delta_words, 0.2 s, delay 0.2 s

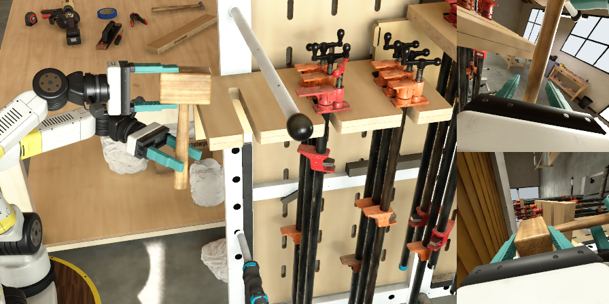R -139 662 1185, 96 13 25, -9 98 -16, 74. L -113 849 1161, 84 15 -52, -50 -18 -85, 66. Camera 2256, -1 58 81, 100 2 0

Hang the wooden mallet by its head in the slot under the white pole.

R up 1 tipaway 0 close 10 L right 0 tipaway 0 close 66
